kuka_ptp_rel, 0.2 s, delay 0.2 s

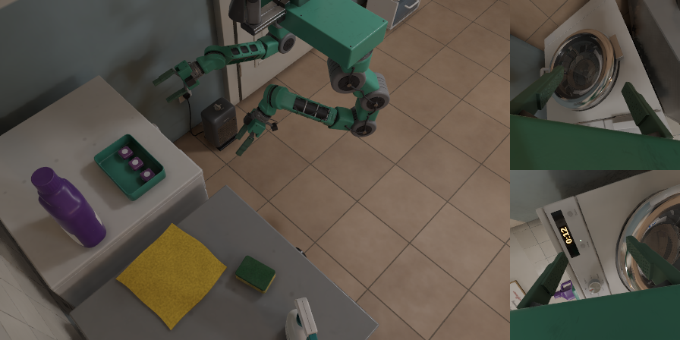R joints 3 -57 33 138 149 48 96, 416 -306 746, 93 -25 -26, -25 10 -96, 104. L joints -41 -45 35 131 132 100 139, 334 38 648, 65 -18 -74, 60 71 36, 104. Torso joints 38. Base. Camera 967 835 2053, -36 -40 -84, -72 69 -3

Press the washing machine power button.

END
